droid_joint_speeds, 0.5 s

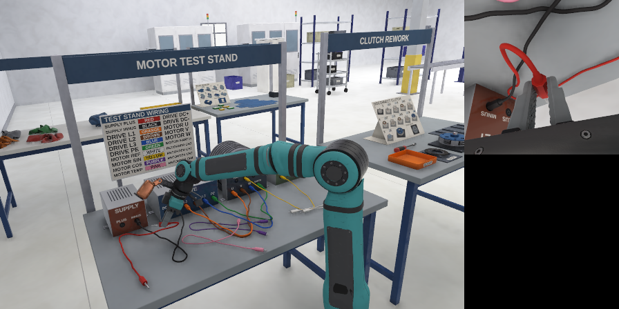R joints -26 -1 108 26 53 -55, 615 361 102, 17 48 -86, -94 35 1, 15. Base. Camera -438 643 735, 82 -46 -33, -51 -86 -5

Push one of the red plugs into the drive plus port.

[-0.03, 0.00, 0.00, -0.64, -0.27, 1.37, 1.00, 0.000, 0.000, 0.000]
